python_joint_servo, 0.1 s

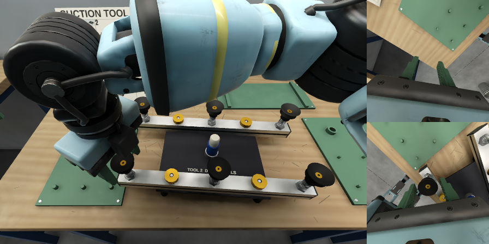R joints 131 -5 -87 97 -77 90 39, 349 114 986, -1 0 -100, 90 -45 -1, 58. L joints 119 74 -70 116 99 -108 -25, 418 388 1017, 0 0 -100, -93 -37 0, 46. Torso joints 385. Base. Head 0 50. Camera 199 0 1283, 65 0 -76, 0 -100 0
right.servo_j([2.290, -0.089, -1.526, 1.695, -1.344, 1.565, 0.679])
right.gripper.move(0.058)
left.servo_j([2.075, 1.298, -1.227, 2.023, 1.730, -1.884, -0.439])
left.gripper.move(0.046)
torso.move(0.385)
base.move(0.000, 0.000, 0.000)
head.move(-0.001, 0.869)

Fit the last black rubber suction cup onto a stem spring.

right.servo_j([2.296, -0.090, -1.523, 1.695, -1.343, 1.568, 0.681])
right.gripper.move(0.059)
